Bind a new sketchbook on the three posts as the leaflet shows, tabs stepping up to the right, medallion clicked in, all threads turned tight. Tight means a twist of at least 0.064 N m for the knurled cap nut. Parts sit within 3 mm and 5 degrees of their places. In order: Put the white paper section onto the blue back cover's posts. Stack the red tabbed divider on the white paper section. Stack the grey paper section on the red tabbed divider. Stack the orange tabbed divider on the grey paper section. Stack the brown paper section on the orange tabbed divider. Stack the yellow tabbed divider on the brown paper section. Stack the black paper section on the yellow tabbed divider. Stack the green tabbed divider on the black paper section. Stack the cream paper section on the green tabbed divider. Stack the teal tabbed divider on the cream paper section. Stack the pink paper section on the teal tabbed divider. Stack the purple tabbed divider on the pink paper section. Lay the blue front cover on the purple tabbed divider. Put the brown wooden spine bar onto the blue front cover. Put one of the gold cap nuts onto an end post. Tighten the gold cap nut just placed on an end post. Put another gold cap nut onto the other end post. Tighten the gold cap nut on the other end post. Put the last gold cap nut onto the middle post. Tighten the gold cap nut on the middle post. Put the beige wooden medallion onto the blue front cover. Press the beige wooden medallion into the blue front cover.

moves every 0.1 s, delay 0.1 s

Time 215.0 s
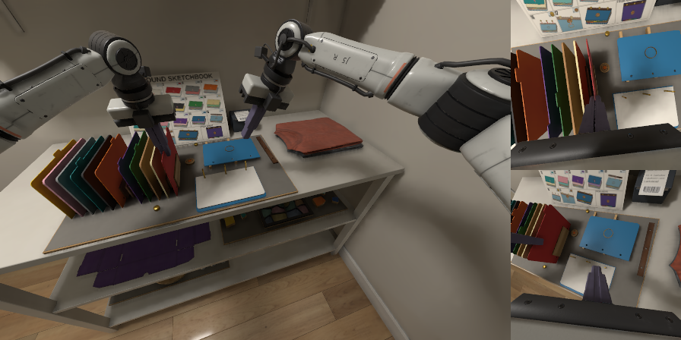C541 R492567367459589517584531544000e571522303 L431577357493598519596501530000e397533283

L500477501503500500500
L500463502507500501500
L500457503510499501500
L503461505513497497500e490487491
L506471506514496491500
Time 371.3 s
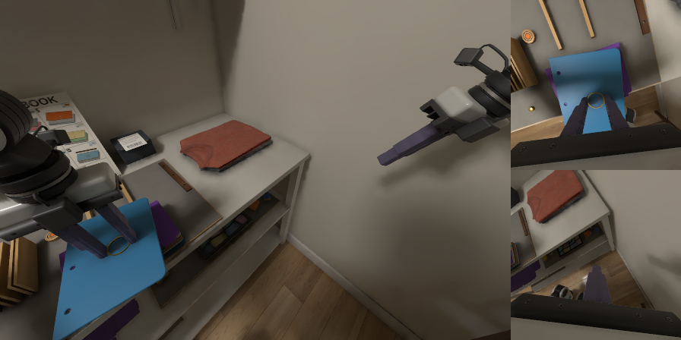C541 R578564332465589528594531517000e634531251 L431585288500600500587500550040e370541251

L500500500500547500500
L500501500500553500500
L500500501500554500500
L499500500500555500500e499493498
L500500500500551500500
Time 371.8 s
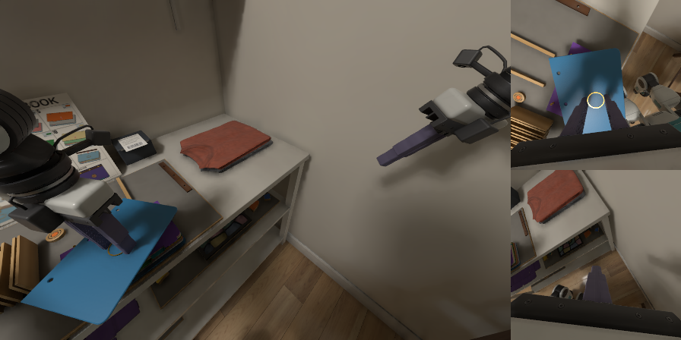C541 R578565332465589528594531517000e635531251 L431586289500600499592500462040e370541251

L501502499498531497500
L502506498495511494500
L501509499
L500510500
L500508500500500500500
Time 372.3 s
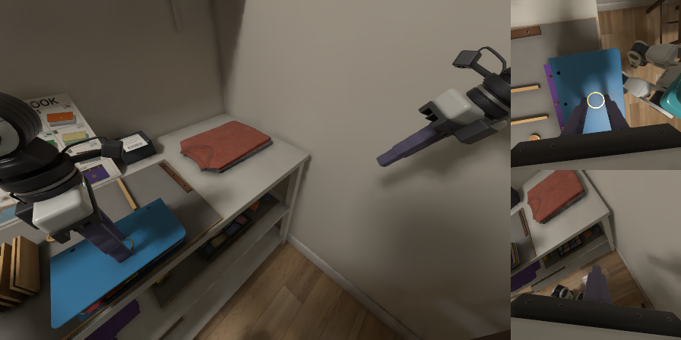C541 R578565332465589528594531517000e635531251 L432589288505600495571492430040e369543249

L500505500
L500503500
L500502500
hold
hold
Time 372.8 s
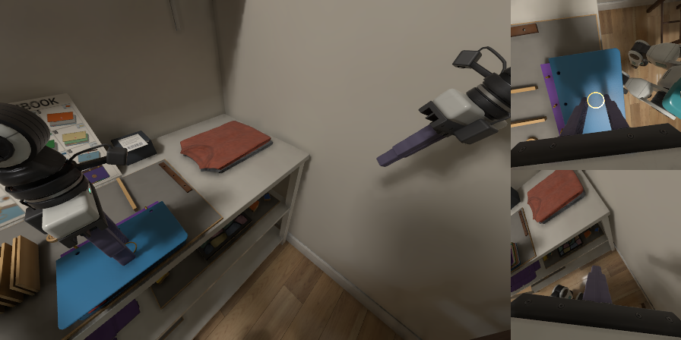C541 R578565332465589528594531517000e634531251 L432591288505600494571492430040e369543249

hold
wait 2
L493500505
L486500510
L484500511
L485501511
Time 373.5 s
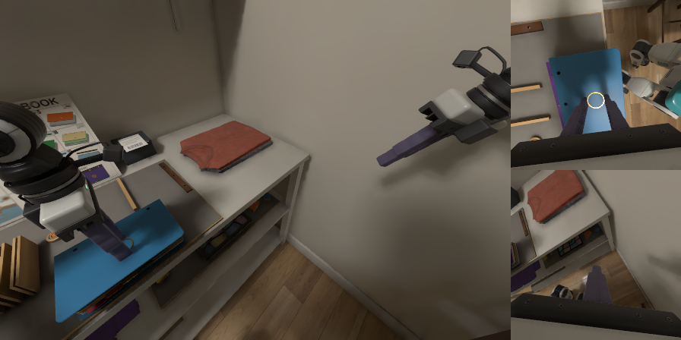C541 R578565332465589528594531517000e635531251 L427592291506600494571492430040e369543247

L491501507
L497501503
L500501500
L500502500
L500502500
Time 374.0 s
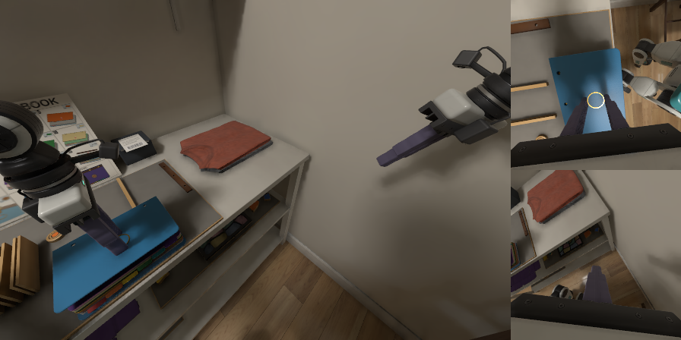C541 R578565332465589528594531517000e634531251 L424592293505600495571492430040e368543246

L500502500
L501502499
L501502499500500499500
L501501499
L501501499
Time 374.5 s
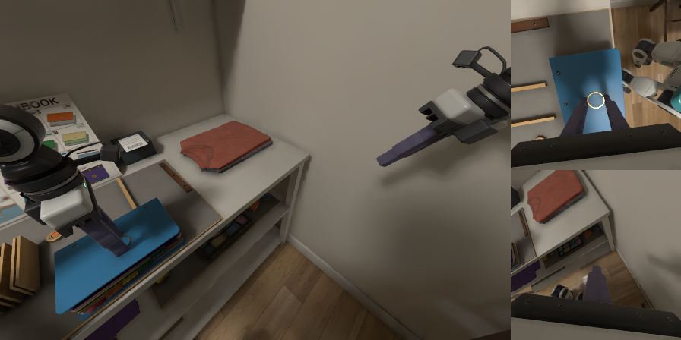C541 R578565332465589528594531517000e635531251 L425593293506600494571492430040e368544246

L500502500501500501500
L499504501502500502500
L499507501503500504500
L500508500504500504500
L501505500
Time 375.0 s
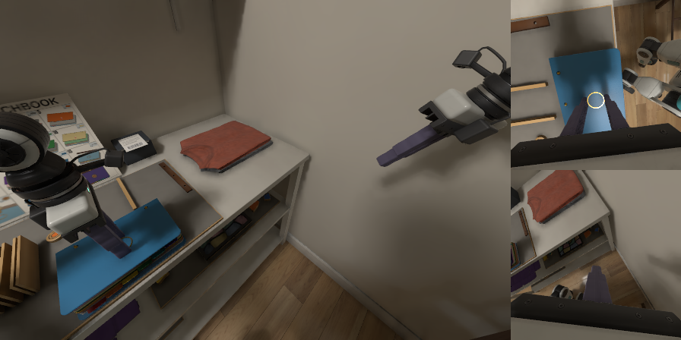C541 R578565332465589528594531517000e634531251 L425596293501600499571499430040e368544246

L500502500501500501500
hold
hold
L500501500
L500502500500500500515
L500502500
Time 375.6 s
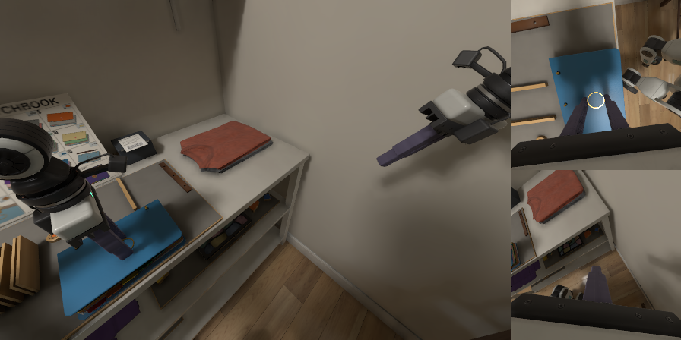C541 R578565332465589528594531517000e634531251 L425597293500600500571500430040e368545246

hold
hold
hold
hold
L500495500
L500488499
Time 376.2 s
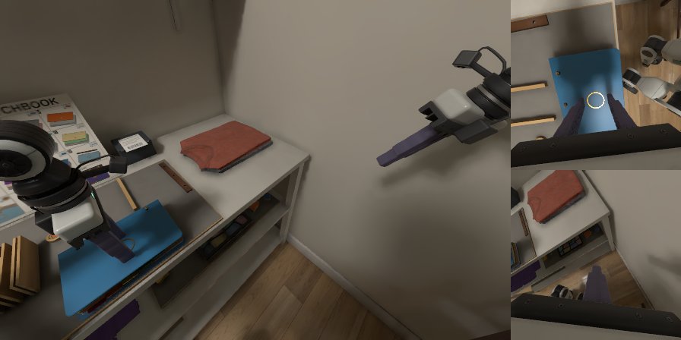C541 R577565332465589528594531517000e634531251 L425597293500600500571500430055e368544246

L500483500
L500482501500499500485
L499488504500492499500
L499496509500485499500
L499502514500481499500
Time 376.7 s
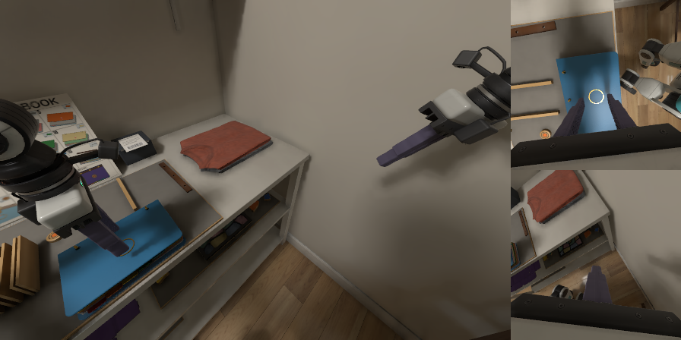C541 R578565332465589528594531517000e634531251 L424590294501600500577499436055e369543248

L499504519500481499500e503499508
L499504524500481499500
L499504528500481499500
L500505531500481500500
L501504534501481500500
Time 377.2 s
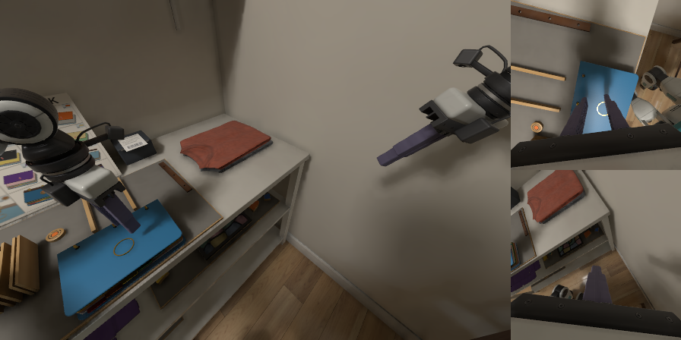C541 R578565332465589528594531517000e634531251 L424592307503600500595497468040e372543256

L502502537501481500500
L501501539500481500500
L502501540500481500500
L503500540501481500500
L502498540501481501500
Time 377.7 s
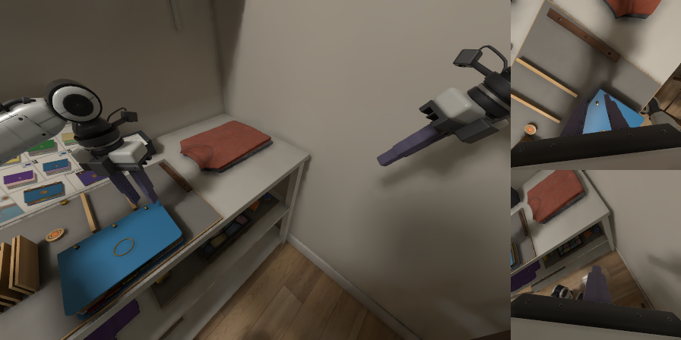C541 R578565332465589528594531517000e634531251 L425593327503600500600497504040e382544269

L502496540501481501500e522492523
L503495539501481500500
L503493537501481500500
L503493534500481501500
L503493532500481501500
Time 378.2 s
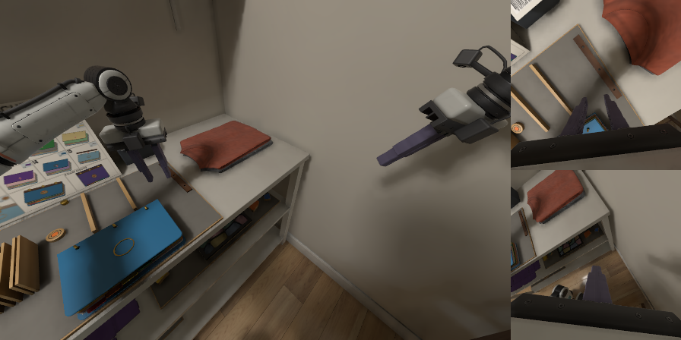C541 R578565332465589528594531517000e634531251 L426590348502600500592498539040e397540283

L503494529501481501500
L502496525501481501500
L502498521500481501500
L501501516500482501500
L501504509501489501500
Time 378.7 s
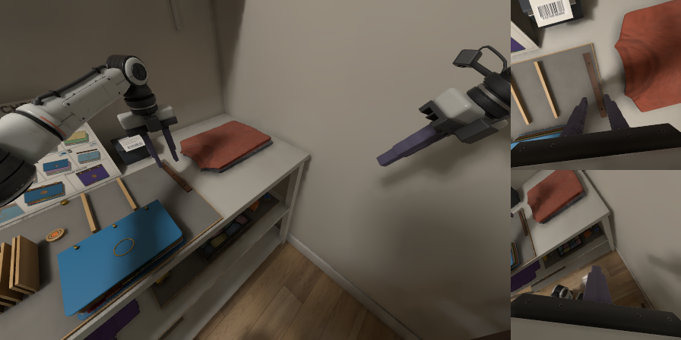C541 R578565332465589528594531517000e634531251 L428589362501600499572500570040e412536291

L500507503
L499507500
L499505500
hold
hold
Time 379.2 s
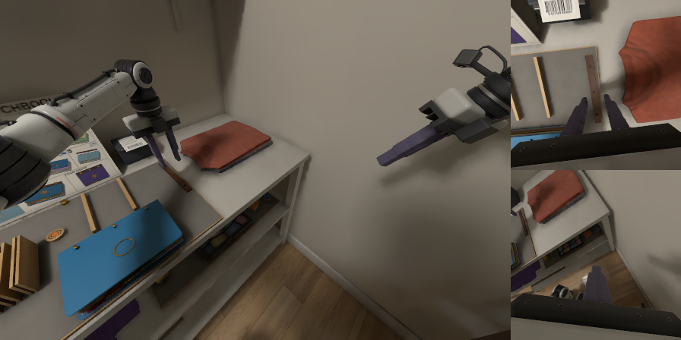C541 R577565332465589528594531517000e634531251 L427591363500600500567500574040e412537291

hold
L497519500
L493536500500501499500
L494536499
L498524500
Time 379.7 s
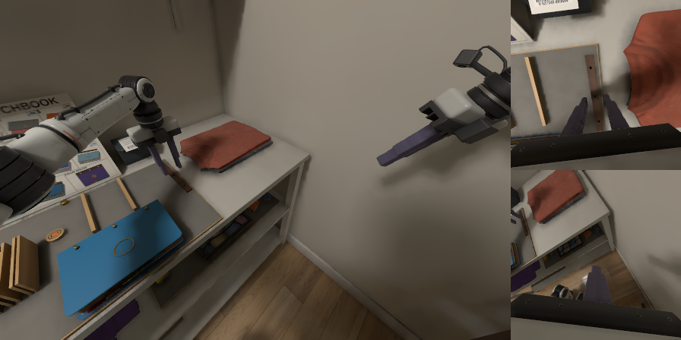C541 R578565332465589528594531517000e635531251 L426603363501600500568500573040e410543290

L501513500
L501507500
L500503500
hold
L500500500500500500460
hold
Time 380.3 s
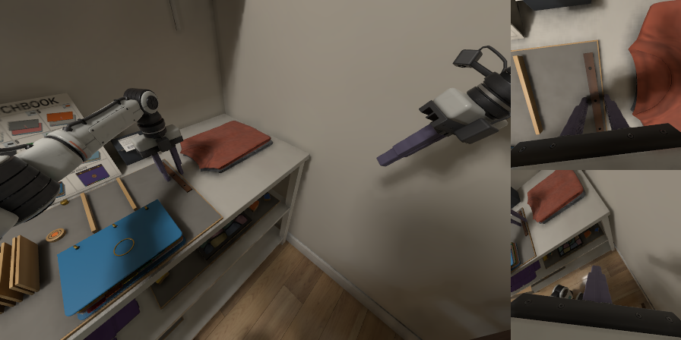C541 R578565332465589528594531517000e634531251 L426607363501600500568500573040e410545290

hold
hold
hold
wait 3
L500494500
L500488500e500491502
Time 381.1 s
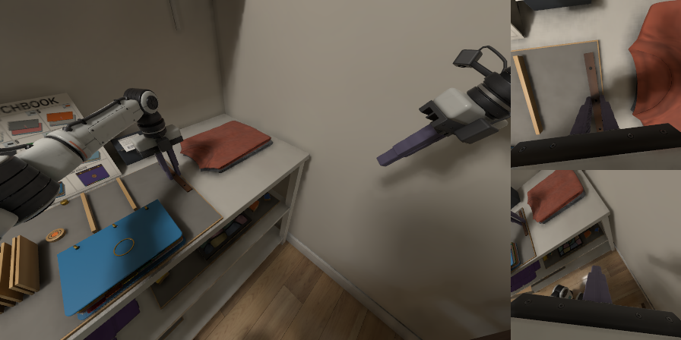C541 R578565332465589528594531517000e634531251 L426607363501600500568500573019e410545290

L500481500e500486502
L499477499500501500500
L496478497500508500500
L494482494500516500500
L491486490500519500500
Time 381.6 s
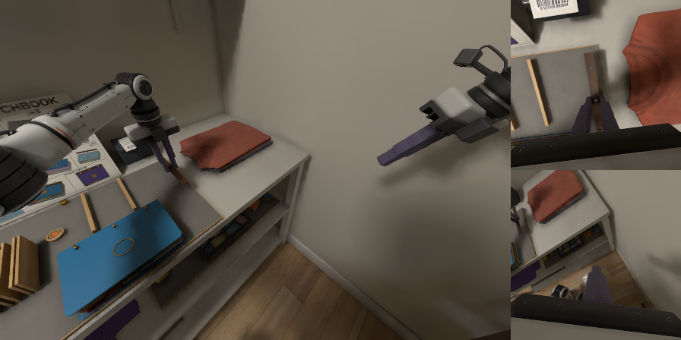C541 R578565332465589528594531517000e634531251 L425596362501600500574499567019e408539289

L490489487501519499500
L488493484500519499500
L487496482500519499500
L487498479500519499500
L487500475500519499500
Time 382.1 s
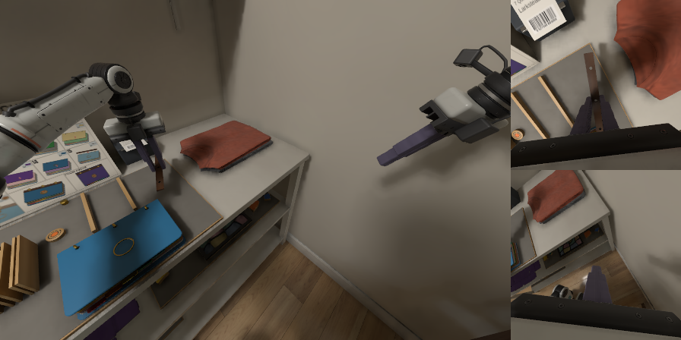C541 R577565332465589528593531517000e634531251 L419591354502600501593498536019e395540281

L487501473500519499500
L488501472500519499500
L489502471499519499500
L490502470499518499500
L491501469499518499500e479499475
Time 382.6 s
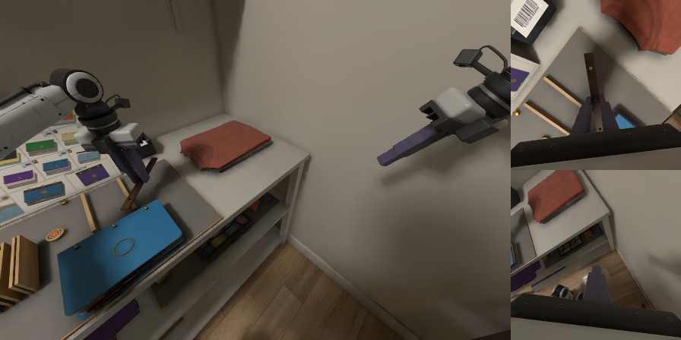C541 R578565332465589528593531517000e634531251 L412592339504600501600496500019e381543269

L492501468499519499500
L494500469499519498500
L496500470499519498500
L497498471499519498500
L498498473499519499500
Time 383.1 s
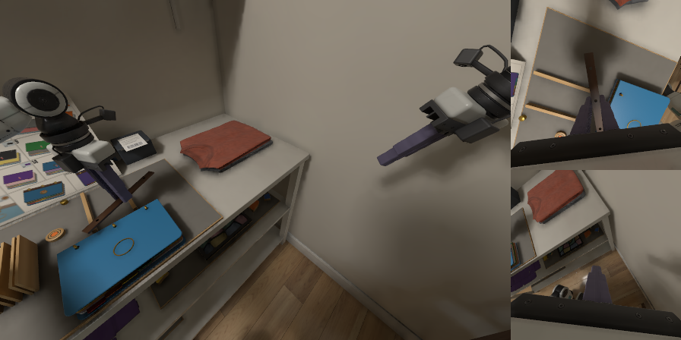C541 R578565332465589528594531517000e634531251 L409592322506600499593494465019e372543255

L499496476499519499500
L500494479499519499500
L501494483498518499500
L500496488498517499500
L500502494498511499500
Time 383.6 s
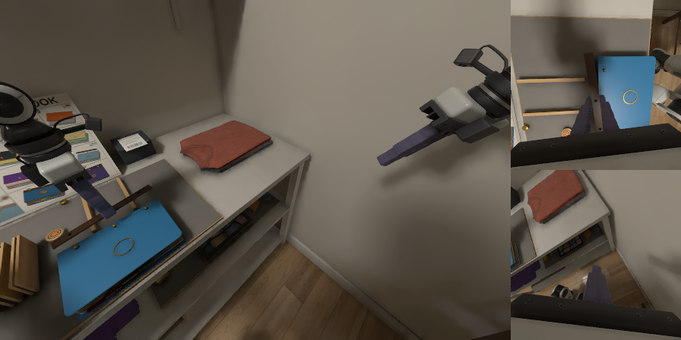C541 R578565332465589528594531517000e634531251 L408589310507600495575491435019e369542250

L500508498
L500509500
L500506500
L500503500
L500502500
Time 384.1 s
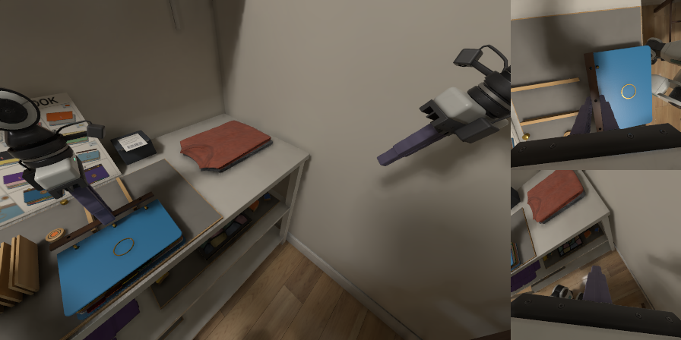C541 R578565332465589528594531517000e634531251 L408592309507599493571490430019e369543249

hold
hold
hold
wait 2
L506500495
L511501490
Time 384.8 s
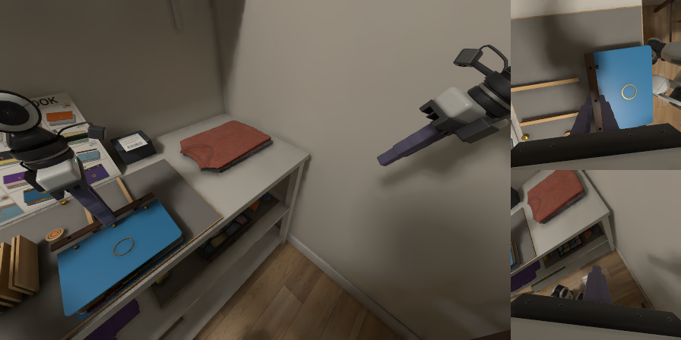C541 R578565332465589528594531517000e634531251 L409593308507599493571490430019e369543249

L508501492
L502501497500500500500
L500502500
L500502500
L500502500
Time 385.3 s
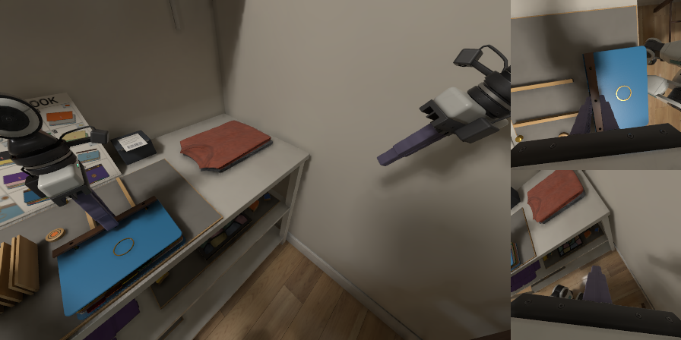C541 R578565332465589528594531517000e634531251 L411594306507600493571490430019e369543248

L500503500
L501502499
L501501499
L501501499
L501501499
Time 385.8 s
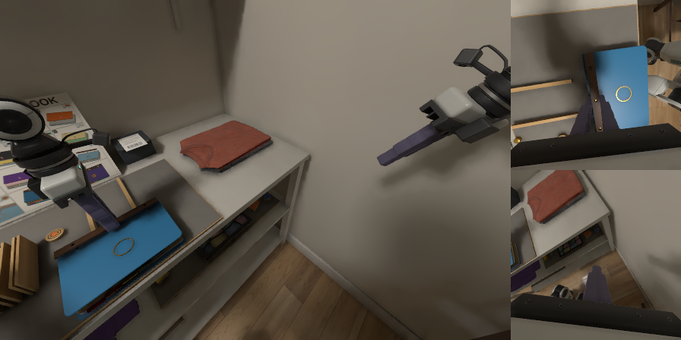C541 R578565332465589528594531517000e634531251 L412595306507600493571490430019e369543248

L500502500502500502500
L499503501503500503500
L499504501504500504500
L499505501505500505500
L500503500
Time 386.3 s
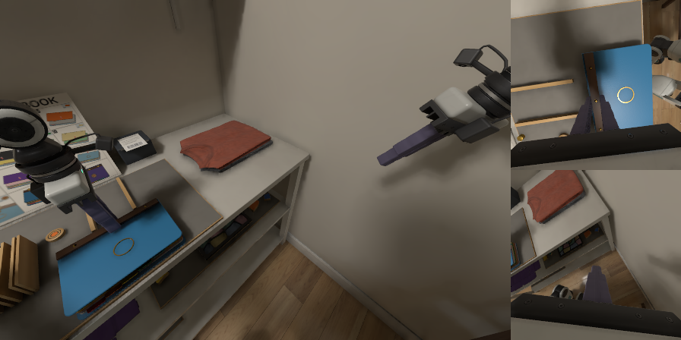C541 R578565332465589528594531517000e634531251 L411596306501600499571499430019e368544246

hold
hold
L500500500500500500513
hold
hold
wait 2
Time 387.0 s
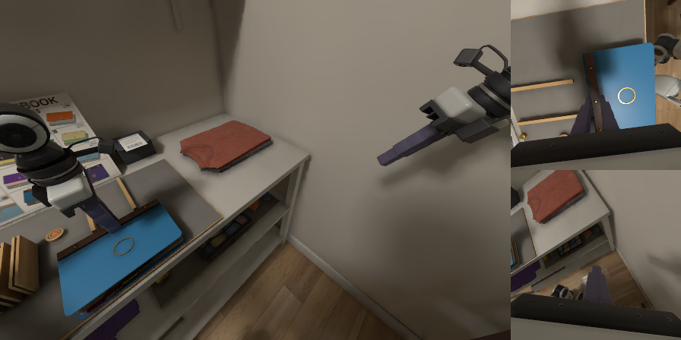C541 R578565332465589528594531517000e634531251 L412597306500600500571500430027e368544246

hold
hold
hold
L500494500
L500488500
L500483500
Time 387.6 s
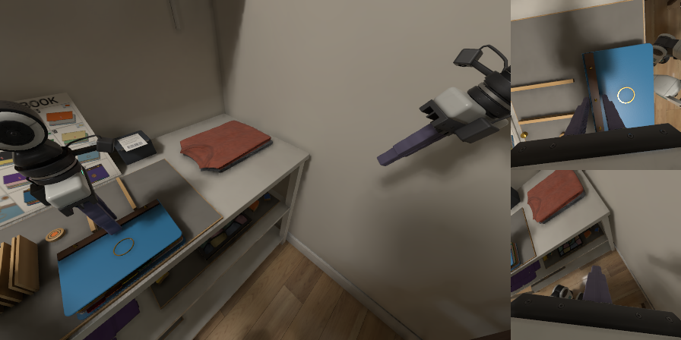C541 R578565332465589528594531517000e634531251 L412594306500600500571500430032e368543247

L499482500500498500503e501492503
L496485502501492499500
L492490505503486497500
L487494507503483497500
L482496509501482498500
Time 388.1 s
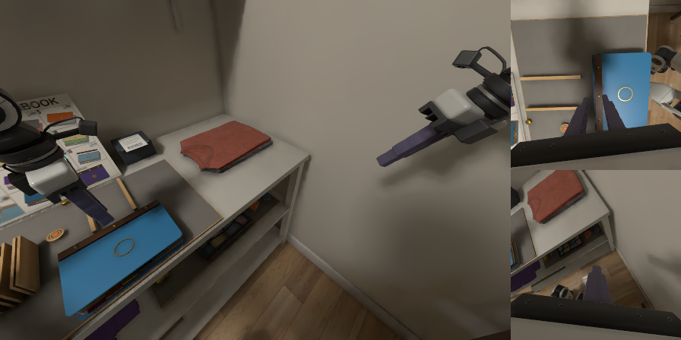C541 R577565332465589528594531517000e634531251 L408588308503600504583500444035e367541245

L478497511500481498500
L476498512500481499500
L473499513500481499500
L471499514500481499500
L469500515500481500500
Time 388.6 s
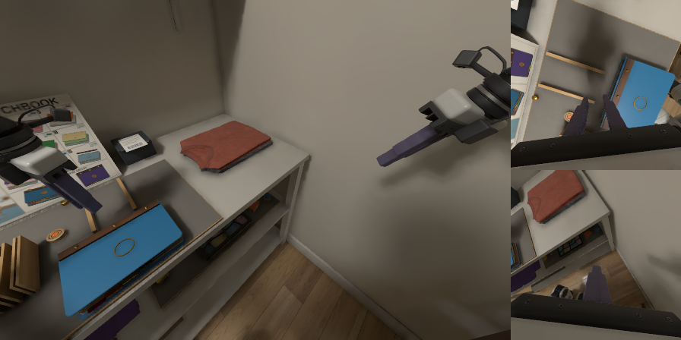C541 R578565332465589528594531517000e634531251 L394587315504600504597497477035e367541244

L469501515500482500500
L468501516500482500500
L467500516500481501500
L467501515500481501500
L468501514500481501500
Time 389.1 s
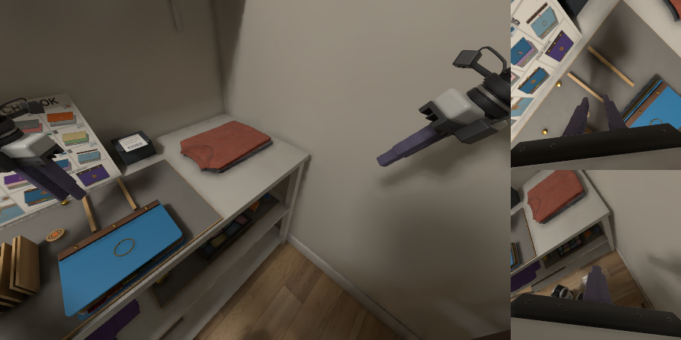C541 R578565332465589528594531517000e634531251 L376587323503600505599496512035e369541248

L469501514500481501500e504495511
L470501513500482501500
L472500511500482501500
L474501510499481501500
L478501509498481501500
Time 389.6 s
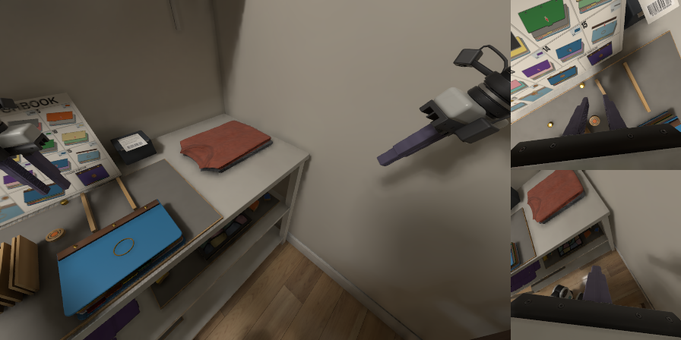C541 R578565332465589528594531517000e634531251 L361587329501600504588497547035e372539255

L481501508498482501500
L485502505498482501500
L489504503498484501500
L494507502499490501500
L498509501
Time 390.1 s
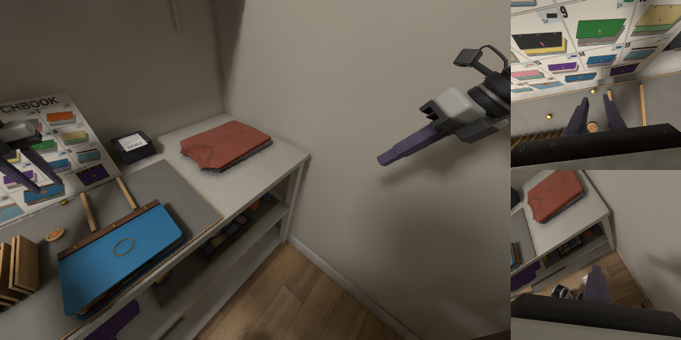C541 R578565332465589528594531517000e634531251 L353589332500600500571500570035e376538262

L499507500
L500504500
hold
L500501500
hold
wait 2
